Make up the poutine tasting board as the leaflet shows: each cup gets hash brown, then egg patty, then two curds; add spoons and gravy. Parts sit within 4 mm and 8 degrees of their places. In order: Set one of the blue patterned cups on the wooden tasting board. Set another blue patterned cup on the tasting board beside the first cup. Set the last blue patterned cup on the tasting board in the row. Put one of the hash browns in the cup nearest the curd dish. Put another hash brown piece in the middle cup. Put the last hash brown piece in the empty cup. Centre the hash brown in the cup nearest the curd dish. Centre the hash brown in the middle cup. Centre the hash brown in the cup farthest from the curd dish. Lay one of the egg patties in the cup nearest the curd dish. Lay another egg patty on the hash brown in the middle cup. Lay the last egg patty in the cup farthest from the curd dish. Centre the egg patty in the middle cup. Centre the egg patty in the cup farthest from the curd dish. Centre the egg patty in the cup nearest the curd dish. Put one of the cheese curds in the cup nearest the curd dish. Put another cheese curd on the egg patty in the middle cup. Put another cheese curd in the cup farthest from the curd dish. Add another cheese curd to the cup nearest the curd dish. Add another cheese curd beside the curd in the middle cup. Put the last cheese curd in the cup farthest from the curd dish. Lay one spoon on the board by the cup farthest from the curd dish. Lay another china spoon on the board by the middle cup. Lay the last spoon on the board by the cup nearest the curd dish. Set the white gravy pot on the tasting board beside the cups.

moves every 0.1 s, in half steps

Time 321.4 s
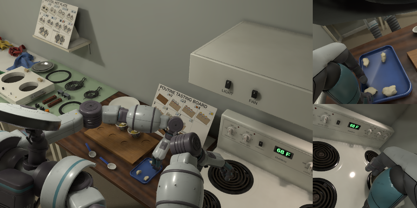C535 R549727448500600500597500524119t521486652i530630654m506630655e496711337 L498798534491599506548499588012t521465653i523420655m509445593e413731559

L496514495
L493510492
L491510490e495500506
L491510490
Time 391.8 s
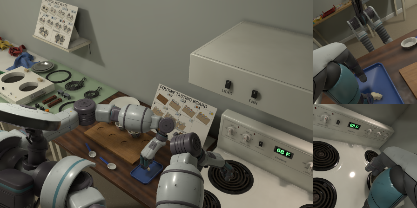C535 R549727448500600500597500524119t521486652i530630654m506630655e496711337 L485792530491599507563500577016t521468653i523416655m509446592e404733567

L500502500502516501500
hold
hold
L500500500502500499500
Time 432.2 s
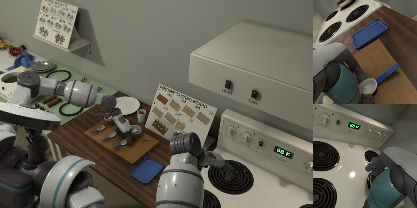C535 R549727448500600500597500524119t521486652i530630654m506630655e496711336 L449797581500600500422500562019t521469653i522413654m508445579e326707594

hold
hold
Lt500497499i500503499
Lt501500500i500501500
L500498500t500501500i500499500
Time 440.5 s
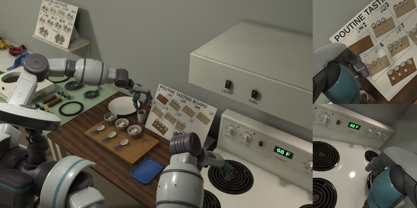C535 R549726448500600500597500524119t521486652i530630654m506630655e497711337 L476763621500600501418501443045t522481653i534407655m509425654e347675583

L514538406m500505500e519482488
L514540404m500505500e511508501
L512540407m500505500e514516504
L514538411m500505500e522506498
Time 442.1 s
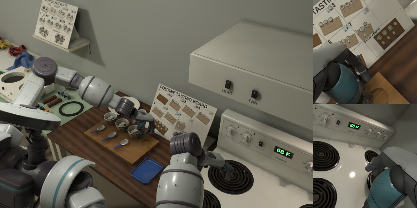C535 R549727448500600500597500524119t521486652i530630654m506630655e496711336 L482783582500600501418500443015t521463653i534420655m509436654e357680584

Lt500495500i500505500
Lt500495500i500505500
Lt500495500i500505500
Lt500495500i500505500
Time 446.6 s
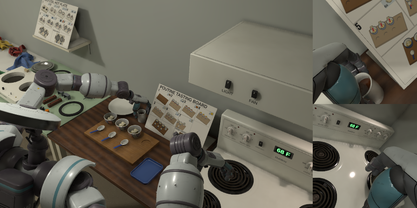C535 R549727448500600500597500524119t521486652i530630654m506630655e496711336 L473794643500600501418501442059t521483653i534403655m509403654e349703591

Lt500496500i500505500m500505500
Lt500496500i500505500m500505500
Lt500496500i500505500m500505500
Lt500501500i500505500m500499500
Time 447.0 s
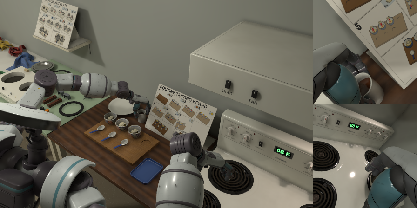C535 R549727448500600500597500524119t521486652i530630654m506630655e496711336 L473794643500600501418501442051t521480653i534408655m509408655e349703591

Lt500499500i500501500m500501500
L500500500t500494499i500502499m500503499
Lt501487498i499504499m500506498
Lt501484498i499506499m500507498
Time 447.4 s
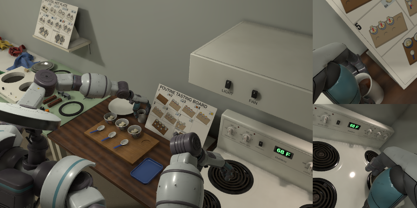C535 R549727448500600500597500524119t521486652i530630654m506630655e496711336 L473794643500600501418501442049t521479653i534409654m509408654e349703591

Li499506499
Li499507499m500508499
hold
hold
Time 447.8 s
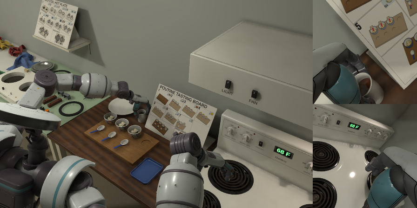C535 R549727448500600500597500524119t521486652i530630654m506630655e496711336 L473794643500600501418501442048t522478653i533410655m509409655e349703591

hold
hold
L500496500
L498492501498500501500
L498486501
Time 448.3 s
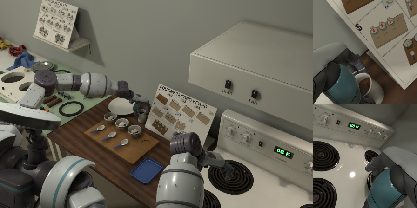C535 R549727448500600500597500524119t521486652i530630654m506630655e496711336 L473793643500600500418500442048t522478653i533410655m509409655e349703591

L500482500
L502472499
L500458500
L500440500e496466495
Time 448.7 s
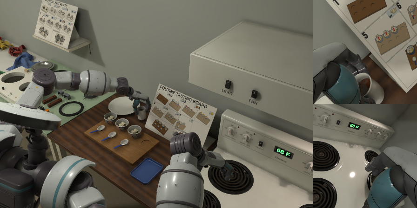C535 R549727448500600500597500524119t521486652i530630654m506630655e496711336 L473786643500600500418500442048t522478653i533410655m509409655e348701591

L499428498
L502426491
L503438480
L507454458e495462491
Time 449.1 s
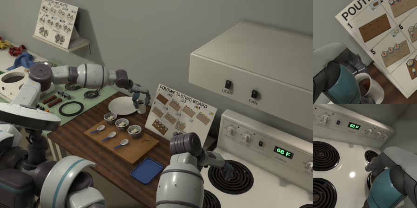C535 R549726448500600500597500524119t521486652i530630654m506630655e496711337 L473772640500600500418500442048t522478653i533410655m509409655e346693590

L509468439e497456488
L511482418e500456487
L514488406e506456486
L514504398499502502500e508464485
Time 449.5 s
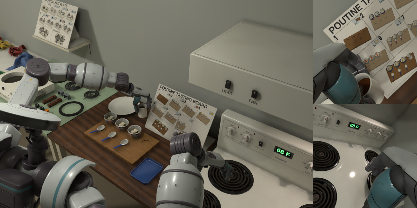C535 R549727448500600500597500524119t521486652i530630654m506630655e497711337 L476769622500600500418500442048t522478653i533410655m509409655e346683587

L515498402e510464485
L515498402e516464483
L513500402e516466483
L513502400e520472484
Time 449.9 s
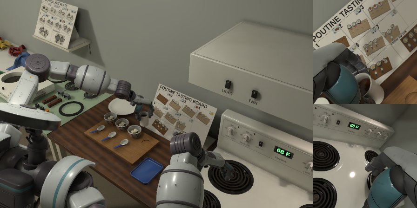C535 R549727448500600500597500524119t521486652i530630654m506630655e497711337 L479769601500600500418500443048t522478653i533410655m509409655e349676583

L514504404e523478485
L513514417e524488489
L510528433e525498493
L506542455e523512500
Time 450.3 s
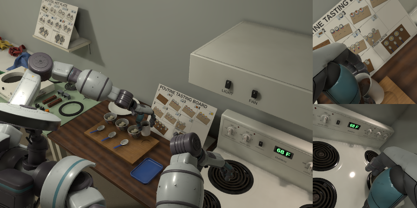C535 R549727448500600500597500524119t521486652i530630654m506630655e496711337 L481772586500600500418500443048t522478653i533410655m509409655e354673581

L502550472e514536513
L502544487e504548520
L501532496e497542518
L500514500t500485498i500507499m500508498
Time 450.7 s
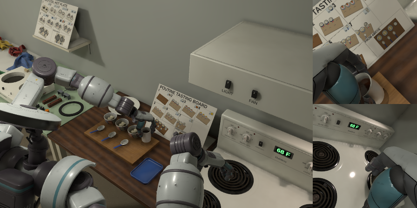C535 R549727448500600500597500524119t521486652i530630654m506630655e496711337 L482782582499600500418499443048t522478653i533410655m509409655e356681584

L499502498
hold
hold
L498512499499500498500
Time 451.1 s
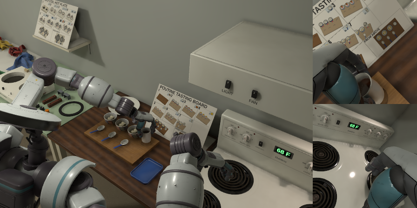C535 R549727448500600500597500524119t521486652i530630654m506630655e496711337 L482782582500600500418500443048t521478653i534410655m509409655e356682584

L497524497
L496528495
L497522497
L499520496
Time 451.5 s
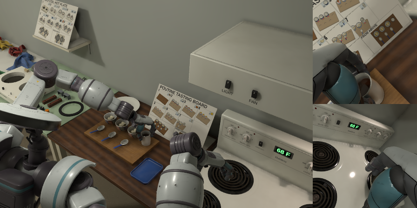C535 R549727448500600500597500524119t521486652i530630654m506630655e497711337 L481788581500600500418500443048t521478653i534410655m509409655e356685585

L499514498e506506500
L500506500e504498499
hold
hold
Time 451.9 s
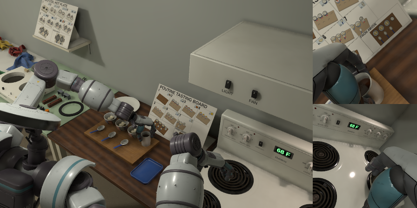C535 R549727448500600500597500524119t521486652i530630654m506630655e496711336 L481789581500600500418500443048t521478653i534410655m509409655e357685585

hold
L500498500
L500490500
L501490502
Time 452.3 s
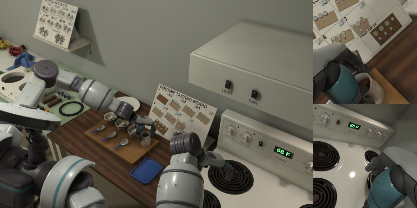C535 R549727448500600500597500524119t521486652i530630654m506630655e496711337 L481788581500600500418500443048t521478653i534410655m509409655e356685585

L501494504
L501502502
L501506502
L502508499
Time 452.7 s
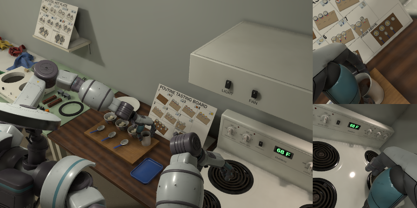C535 R549727448500600500597500524119t521486652i530630654m506630655e496711336 L481788582500600500418500443048t521478653i534410655m509409655e356686586

L500508500t502485498m499508497
hold
hold
hold
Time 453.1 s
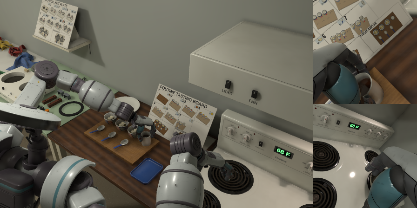C535 R549727448500600500597500524119t521486652i530630654m506630655e496711337 L481789582500600500418500443048t522478653i534410655m508409654e357687586

hold
L502500499
L502502499
hold
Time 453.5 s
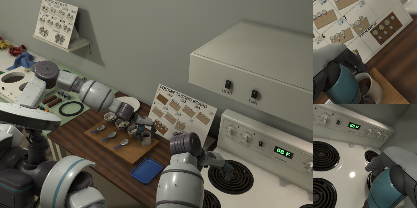C535 R549727448500600500597500524119t521486652i530630654m506630655e496711336 L482790582500600500418500443048t522478653i534410655m508409654e357687586

L500498500
hold
hold
hold
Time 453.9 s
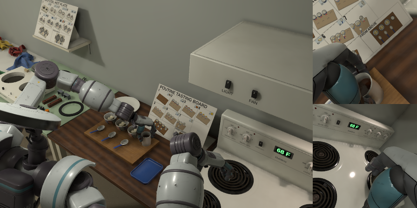C535 R549727448500600500597500524119t521486652i530630654m506630655e496711336 L482790582500600500418500443048t522478653i534410655m508409654e357687586

hold
hold
L499500498t501487498i499505499m500506498
Lt500495500i500502500m500502500
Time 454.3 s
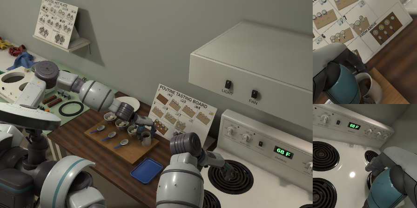C535 R549727448500600500597500524119t521486652i530630654m506630655e496711336 L482790582500600500418500443048t522478653i534410655m508409654e357687586

Lt500501500i500499500m500499500
L498500501
Lt500501500i500499500
Li500499500m500499500
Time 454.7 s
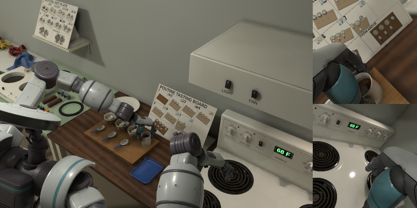C535 R549727448500600500597500524119t521486652i530630654m506630655e496711336 L482790581500600500418500443052t522480654i534408655m508407654e357687586

Lt500502500i500498500m500498500
L500500500t500505500i500492500m500494500
Lt500508500i499489500m500491500
Lt500506500m500492500
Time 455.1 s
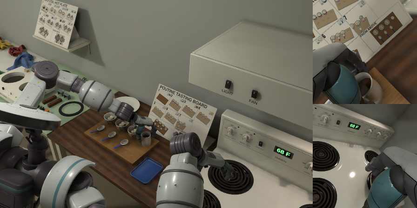C535 R549727448500600500597500524119t521486652i530630654m506630655e496711337 L481790582500600500418500443065t522486654i534400655m509400654e357687586

hold
hold
hold
hold
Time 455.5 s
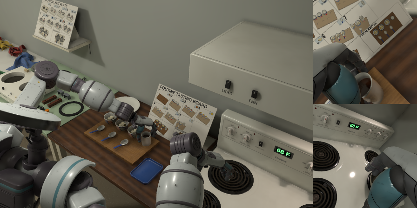C535 R549727448500600500597500524119t521486652i530630654m506630655e496711336 L481790581500600500418500443070t522487654i533397655m509397654e357687586

hold
hold
hold
L500498500
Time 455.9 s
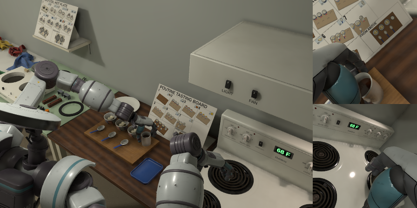C535 R549727448500600500597500524119t521486652i530630654m506630655e496711336 L481790581500600500418500443070t522487654i533397655m509397654e357687586

L500494500
L500478500
L500458500
L494434502e481460491
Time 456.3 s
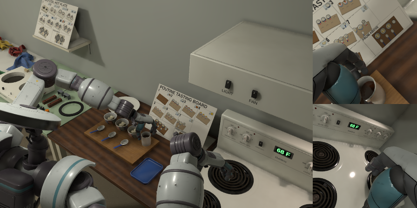C535 R549727448500600500597500524119t521486652i530630654m506630655e496711337 L482785581500600500418500443070t522487654i533397655m509397654e355685585

L485418504e469448488
L456422513e440448493
L421442521e411464501
L392458529e385474504
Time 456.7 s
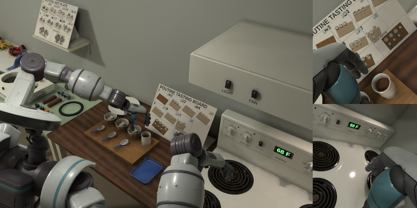C535 R549727448500600500597500524119t521486652i530630654m506630655e496711336 L470769584501600500418501443070t522487654i533397655m509397654e343675584

L377470534e371482502
L373478535e368490497
L374480532e366496491
L374480532e366500485
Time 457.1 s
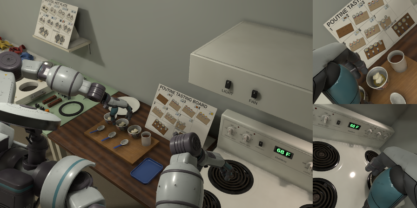C535 R549726448500600500597500524119t521486652i530630654m506630655e496711336 L443763591501600500418501443070t522488654i533397655m509397654e315672583

L374480532e366502476
L372480533e366512470
L372480533e367518464
L373480535e369526459
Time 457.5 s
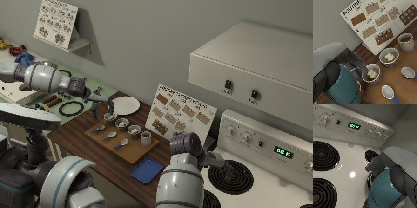C535 R549726448500600500597500524119t521486652i530630654m506630655e496711336 L416759598501600500418501443070t522488654i533397655m509397654e286675577

L372480533e374534453
L374482532e373566456
L378480531e378600459
L377482534e387608454
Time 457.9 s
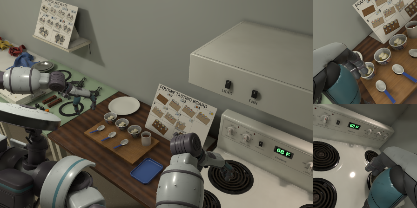C535 R549727448500600500597500524119t521486652i530630654m506630655e496711336 L390754604501600500418501443070t522488654i533397655m509397654e259689567

L373482535
L371480535
L372478533
L373480531
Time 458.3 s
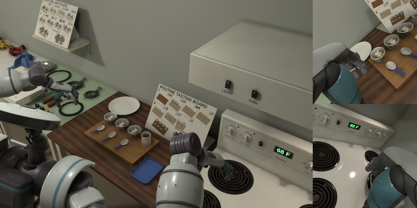C535 R549726448500600500597500524119t521486652i530630654m506630655e496711336 L363750611501600500418501443070t522488654i533397655m509397654e238705553

L374480532
L378482533
L388484530
L413488523
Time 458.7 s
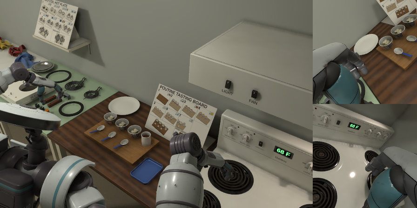C535 R549726448500600500597500524119t521486652i530630654m506630655e496711336 L341746616502600500418501443070t522488654i533397655m509397654e227715540

L440492517
L469494509
L488498503
hold
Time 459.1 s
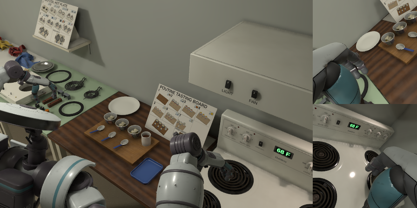C535 R549727448500600500597500524119t521486652i530630654m506630655e496711336 L333745619501600500418501443070t522488654i533397655m509397654e225717537

L501502502501498502500
hold
hold
hold
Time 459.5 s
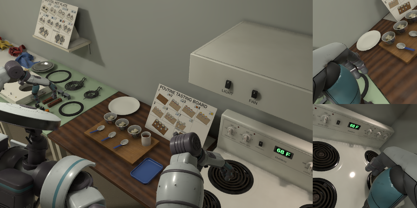C535 R549726448500600500597500524119t521486652i530630654m506630655e496711336 L333745619500600500418500443070t522488654i533397655m509397654e225717537

hold
hold
hold
hold
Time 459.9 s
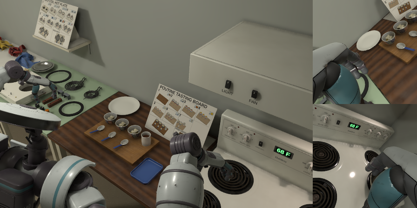C535 R549727448500600500597500524119t521486652i530630654m506630655e496711336 L333745619500600500418500443070t522488654i533397655m509397654e225717537

hold
hold
hold
hold
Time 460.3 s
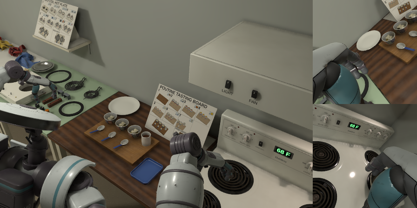C535 R549727448500600500597500524119t521486652i530630654m506630655e496711336 L333745619500600500418500443070t522488654i533397655m509397654e225717537

hold
hold
hold
hold
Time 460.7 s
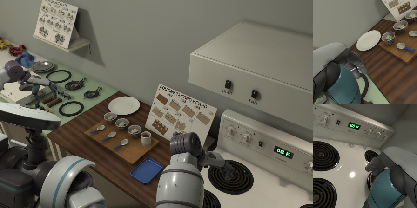C535 R549727448500600500597500524119t521486652i530630654m506630655e496711336 L333745619500600500418500443070t522488654i533397655m509397654e225717537

done
